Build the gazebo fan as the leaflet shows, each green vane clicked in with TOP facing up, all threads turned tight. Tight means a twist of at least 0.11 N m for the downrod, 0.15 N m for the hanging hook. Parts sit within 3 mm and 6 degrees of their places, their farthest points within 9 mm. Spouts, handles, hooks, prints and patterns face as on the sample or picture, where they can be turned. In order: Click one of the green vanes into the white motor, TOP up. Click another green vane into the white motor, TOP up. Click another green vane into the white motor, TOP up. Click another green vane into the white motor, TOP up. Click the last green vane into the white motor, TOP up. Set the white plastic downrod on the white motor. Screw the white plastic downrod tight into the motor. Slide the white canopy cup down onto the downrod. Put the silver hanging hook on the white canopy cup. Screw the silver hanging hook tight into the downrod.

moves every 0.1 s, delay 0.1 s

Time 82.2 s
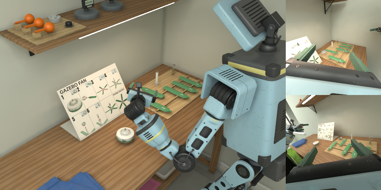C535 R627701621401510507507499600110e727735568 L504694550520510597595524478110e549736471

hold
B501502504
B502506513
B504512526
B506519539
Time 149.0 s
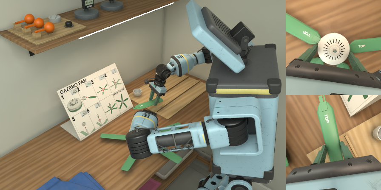C535 R515759606473596490442492581044e600690634 L504767535492594533598500521097e500689445

R487501489501481501500
R486501489501481502500
R487502490501482502500
R487502490501482501500
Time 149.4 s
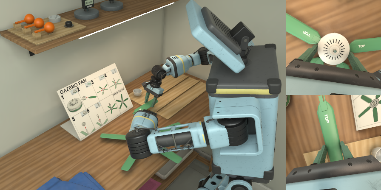C535 R509759601475596484422490562044e594692632 L504767535492594533598500521097e500689445

R487501489501481501500
R487501490501481502500
R488502490501481502500
R488501490501481501500
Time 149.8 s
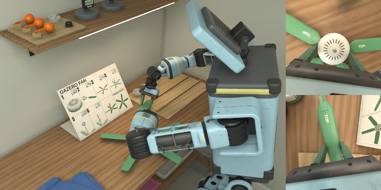C535 R504760597478595479408487538044e587694629 L504767535492594533598500521097e500689445

R487501490501481501500
R487502490501481502500
R488502490501481502500
R487502489501481502500
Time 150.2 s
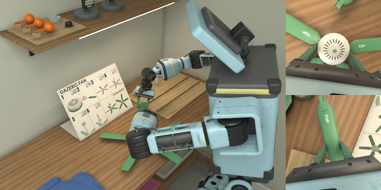C535 R498761592483595475402485510044e580695625 L504767535492594533598500521097e500689445

R488504489501482501500
R489510490501483501500
R491513491501486501500
R496514491501492501500
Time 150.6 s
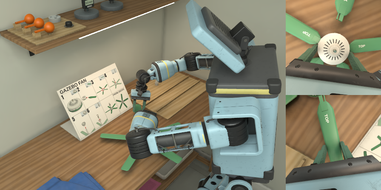C535 R493764588488595473403483484044e573697619 L504767535492594533598500521097e500689445

R500512491
R501507494
R501502498
hold
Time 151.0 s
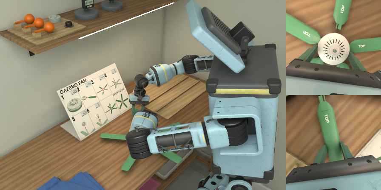C535 R493768584488596473404483479044e572698618 L504767535492594533598500521097e500689445

hold
R501501498
R501501497
R501501496499500501500
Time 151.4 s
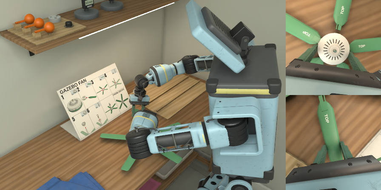C535 R493768584489596473404483479044e572698618 L504767535492594533598500521097e500689445

R501500495
R501500496500500500500
R500500496
R500500495
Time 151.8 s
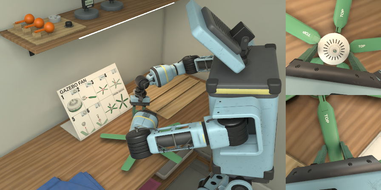C535 R494769582488595473404482479044e572699618 L504767535492594533598500521097e500689445

R501500495
R501500497
hold
hold
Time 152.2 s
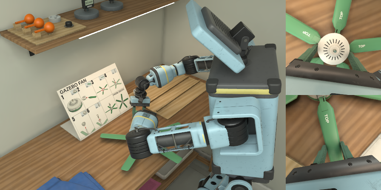C535 R494769581488595473404482480044e572699618 L504767535492594533598500521097e500689445

R501500496
R501500492
R502500489
R502500488
R503500486 L500500500
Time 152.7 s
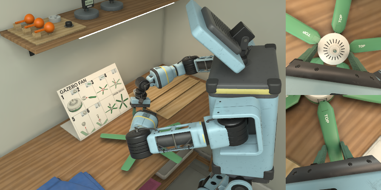C535 R494768578488596473404482480044e572699617 L504767534492594533598501521097e500688444

R503500484
R503501484
R502501487
R501500494
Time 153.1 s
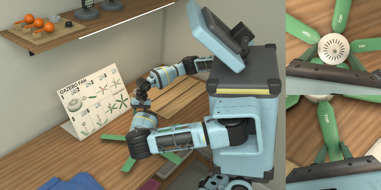C535 R495769576487596475404482480044e572699617 L505767533493595532598500521097e500688444

R499500500
R498500505
R498499508
R499499506
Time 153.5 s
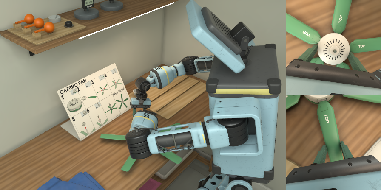C535 R494769578488596473404482479044e572699617 L504767534492594533598500521097e500689445

hold
hold
R500500501
R500500500500500500514 L500500498500500500513
hold
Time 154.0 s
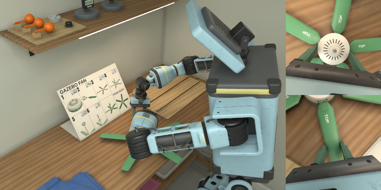C535 R494768578488595472404482479045e572699617 L504767535492594533598500521097e500689445

hold
hold
R500499500 L501499501
R500491500 L501492500
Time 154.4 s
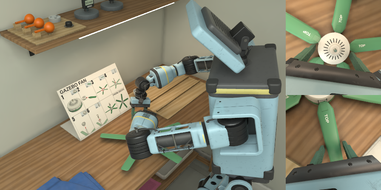C535 R494768578488595472404482479058e572699617 L504767535492594533598500521110e500689444

R500481500 L500482500
R500466500 L498468497500501500500
R501457502500501500500e501479512 L496461492500503500490
R503455512500505499500 L489472478500509502500
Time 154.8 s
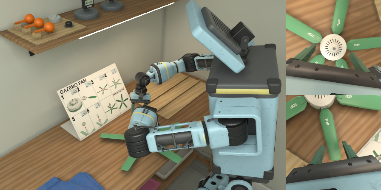C535 R494755579487595473404482480058e573693621 L504755533493594534598501519109e498682441

R507463523501510497497 L483491463499515504481
R509477533501515496500 L479500456499518504500e499486459
R511490539501517496500 L478502455499519504491e502486459
R513497543502519496500 L478503455499519504500e505489459
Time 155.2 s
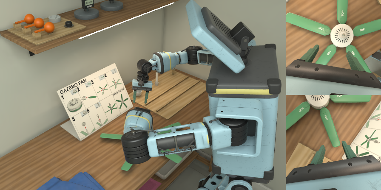C535 R498744592487596476401486499055e579687627 L496753516496594534600507495081e498675424

R513497543502519496500 L479503456500518504492e507492461
R513497542502519496500 L480503458500517504500
R513497543502519496497 L482502461500516504497
R513497543502518496500 L486501471499513504500
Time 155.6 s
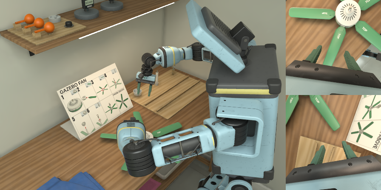C535 R504743610487598483404492527052e587684632 L487754498499594535595513470070e502673409

R513498543502519496500 L491501481499508502500
R513498542502519496500 L496501491499504501500
R513497543502519496500
R513497543501519496500
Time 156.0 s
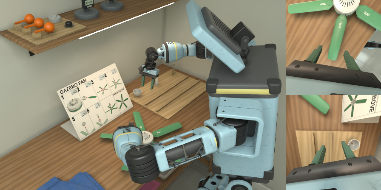C535 R509742629489599489415496553052e592681635 L485754492499594534592514462070e503672405

R513497542501519496497
R514497541502518496500
R514497542502518496497
R513497542502519496500
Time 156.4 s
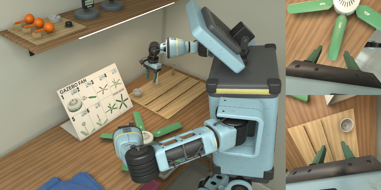C535 R515740647492599493433500574048e595679636 L485754492499594534592514462070e503672405

R513497542502519496500
R514497542502519496500
R514497541502518496500
R512497538502517496497
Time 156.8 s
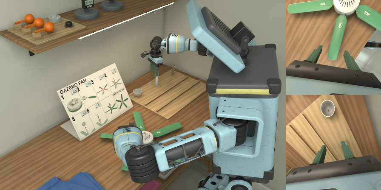C535 R521739665497600497456501590048e593678636 L485754493499594534592514462070e503672405

R511497534502516497497
R509498527502512497500
R506498518501508498500
R503499509501504499500
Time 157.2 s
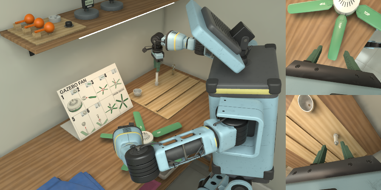C535 R524738677500600499474501597045e588677634 L485754493499594534592514462070e503672405

hold
hold
R500506502500500500492 L500508500500500500496
R500513502500500500489 L500517500500500500492
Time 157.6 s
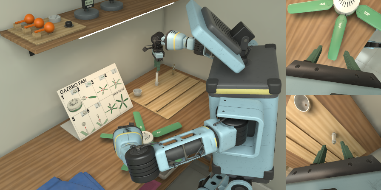C535 R525739678500600500475500597040e587677634 L485755493499594534592514463067e503673405

R500521501 L500527501
R500524501 L500531501
R500526501 L501528500e500512508
R500524500 L500519500501500500486e500507505
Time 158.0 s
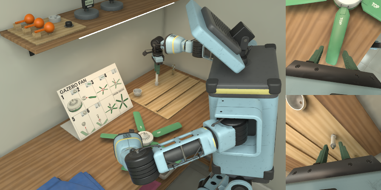C535 R525749678501600499475501597034e584681632 L485767493499594534592514462062e503679408

R500518500 L499509500
R501514500 L501504500500500500500
R500506500
R500503500
